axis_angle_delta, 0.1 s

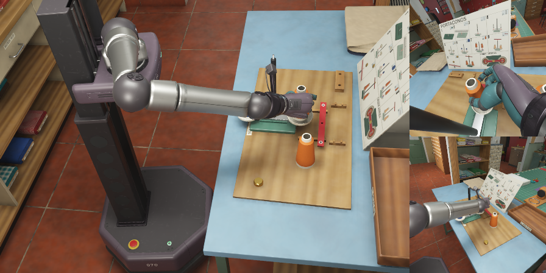R 615 -116 132, 13 78 -62, 99 -17 -1, 26, tips 15 18 124, 16 73 125, 6 45 63, -10 42 56, -22 42 51. Base. Camera 465 -1248 1186, -10 68 -73, 99 3 -11

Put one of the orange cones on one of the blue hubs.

position: 0.0 0.0 -0.7; rotation: -0.95 0.00 -0.30 0.1; gripper: 1.1; thumb: 0.1 1.6 -0.3; index: 0.2 -1.6 -0.3; middle: 0.0 0.0 0.0; ring: 0.0 -0.1 0.0; little: 0.0 0.0 0.0
